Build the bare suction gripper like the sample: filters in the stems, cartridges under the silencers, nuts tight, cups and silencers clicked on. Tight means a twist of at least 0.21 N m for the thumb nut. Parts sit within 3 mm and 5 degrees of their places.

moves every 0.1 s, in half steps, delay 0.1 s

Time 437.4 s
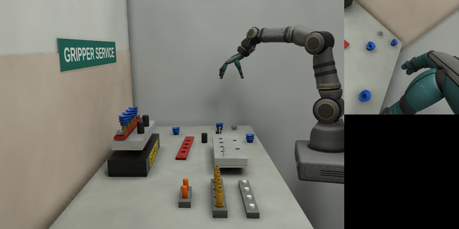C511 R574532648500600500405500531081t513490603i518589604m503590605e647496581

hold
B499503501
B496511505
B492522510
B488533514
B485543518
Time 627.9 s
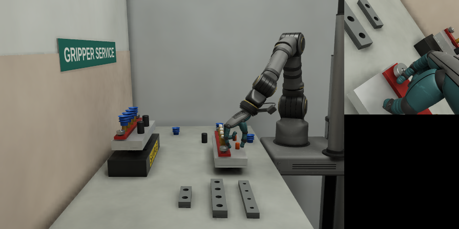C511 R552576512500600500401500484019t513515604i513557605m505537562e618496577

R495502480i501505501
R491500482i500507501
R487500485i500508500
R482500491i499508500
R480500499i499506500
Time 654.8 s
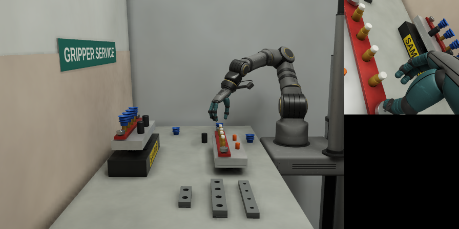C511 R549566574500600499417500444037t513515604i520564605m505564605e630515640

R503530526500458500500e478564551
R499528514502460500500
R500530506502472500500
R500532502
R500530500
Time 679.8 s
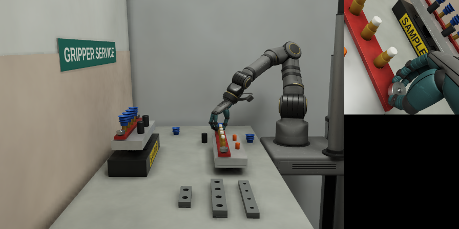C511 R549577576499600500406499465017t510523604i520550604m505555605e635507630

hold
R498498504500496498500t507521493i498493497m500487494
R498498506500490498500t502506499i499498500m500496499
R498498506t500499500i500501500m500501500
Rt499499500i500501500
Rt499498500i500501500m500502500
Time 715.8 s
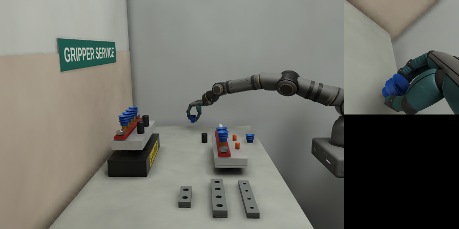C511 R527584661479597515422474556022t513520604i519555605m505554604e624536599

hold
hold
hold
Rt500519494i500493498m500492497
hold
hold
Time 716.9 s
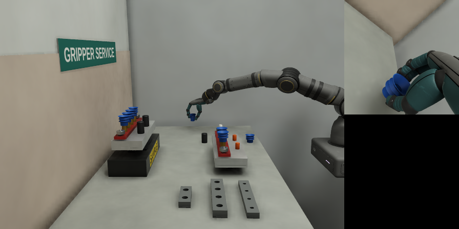C511 R527580656479597514418475552021t512520604i520554605m506554605e626529596

R520464397498486496500t502520494i498492498m499490496
R520464385498486496500t502522493i498491497m499489496
R522468381498486496500t503524492i498489497m499486495
R522470379498486498500
R522472379498486496500
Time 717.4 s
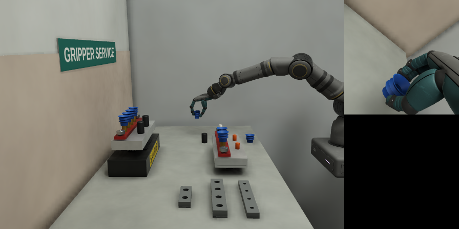C511 R532572631480597511412477542021t512521604i519554605m506554605e635514582

R522472379498486496500
R520474379498488496500
R522476379498488496500
R522476379498486496500
R522478379498486496500
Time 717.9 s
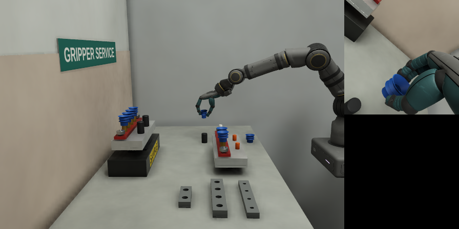C511 R537567603481598508408479533020t513520604i519553605m507553605e645507570

R520480379498486498500
R520482377500486498500
R522482379500486496500e534496455
R522484379498486496500
R520488383498486496500
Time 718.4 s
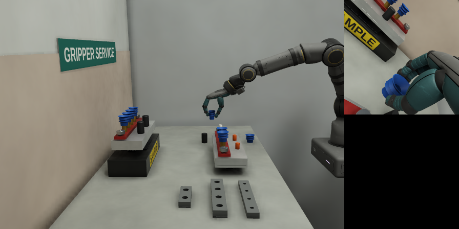C511 R542562574482598505404482523020t513520604i519553605m507553605e653505560

R518492395498486498500
R515496410498486498500
R512502432498486498500
R508506452498488496500
R505506476498492498500
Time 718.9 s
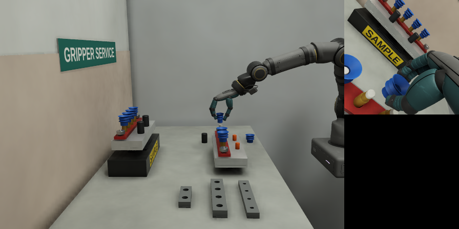C511 R546561552484599502402484512020t513520604i519553605m507553605e656505556

hold
R500500500
hold
hold
hold
hold
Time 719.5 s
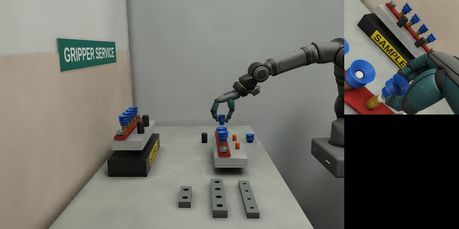C511 R546562550484599501402484510020t513520604i519553605m507553605e656505556

R500500504
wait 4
R498504504
R498508504
R498510504t504525492i500491497m498488495
R500510502
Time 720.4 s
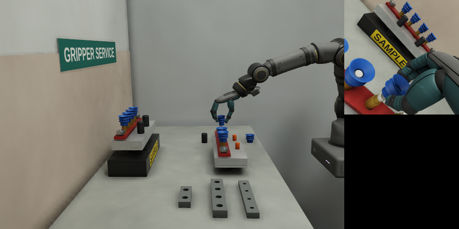C511 R546563551484599501402484510020t513520604i519553605m507553605e656505556

R500512502
R500512502
R500512502
R500510502
R500510502
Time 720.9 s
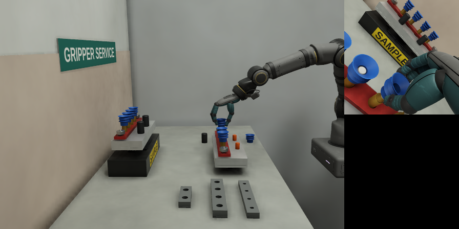C511 R546566551484599501402484510023t515519605i521555605m505553606e655505556

R500512502
R500512502t500527491
R500512502
R500512502
R498516502
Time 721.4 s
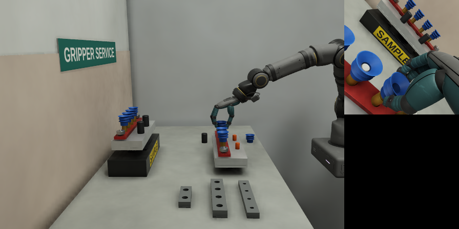C511 R546568551484599501402484510026t515517605i522556605m505555606e655506555

R498496500
hold
hold
R500496502
R500498502
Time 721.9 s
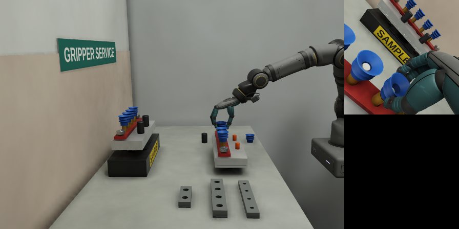C511 R546568551484599501402484510028t513516605i522557605m505555606e655506555

hold
R500500502
R500504502
R500508502
R500510502
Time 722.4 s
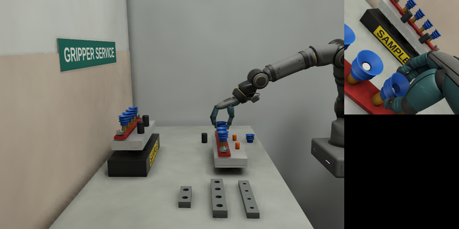C511 R546569551484599501402484510028t513516605i522557605m505555606e655506555

R500510502
hold
hold
hold
Rt503529491i497487496
R500506502t505537486i496483495m499482492
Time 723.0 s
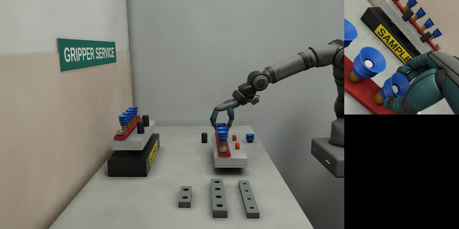C511 R546570551484599501402484510028t513516605i522557605m505555606e655506555

R500512502t505538484i496482494m499481491
R500518500t505539484
R500522500i497481493
R500524500
Rt503533486i497479493m500481491
